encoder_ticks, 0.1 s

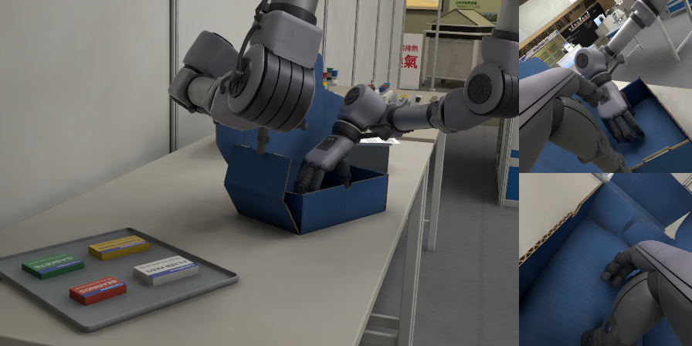R joints -2 -7 79 -150 83 77, 328 -19 836, 0 0 -100, -13 99 0, 70, tips 16 3 124, 24 88 125, 5 89 124, -15 89 122, -37 89 109. L joints -20 22 110 -105 71 101, 288 126 995, 8 -32 -94, -23 91 -33, 95, tips 15 8 124, 25 -101 126, 5 -103 125, -16 -103 122, -39 -98 105. Torso joints 616. Base. Camera -808 824 1242, 83 -50 -24, -51 -86 3
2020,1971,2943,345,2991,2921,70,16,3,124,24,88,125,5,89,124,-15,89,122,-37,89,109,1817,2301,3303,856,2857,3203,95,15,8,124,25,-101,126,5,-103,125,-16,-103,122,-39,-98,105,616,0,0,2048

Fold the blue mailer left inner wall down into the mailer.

2020,1975,2916,351,2969,2908,68,15,6,125,24,88,126,5,89,125,-15,89,122,-37,89,109,1773,2413,3274,992,2783,3135,87,15,8,124,24,-92,126,5,-92,125,-15,-92,121,-37,-89,109,615,0,0,2048
